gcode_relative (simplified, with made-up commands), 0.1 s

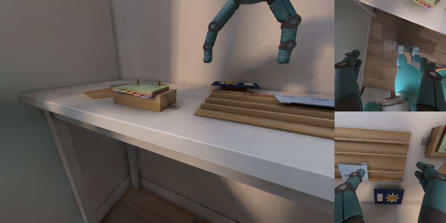R 485 -65 108, 0 1 -100, 15 99 1, 114, tips 0 -67 145, 12 65 146, -12 64 147. L 262 252 204, 0 0 -100, 0 -100 0, 126, tips 0 75 145, 12 -74 147, -12 -74 147. Base. Camera 186 20 92, 91 20 -35, 22 -98 0

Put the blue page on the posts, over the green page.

T1 G91 G1 X3.6 Y-23.6 Z-1.1 A0.0 B0.0 C0.0 S114.3
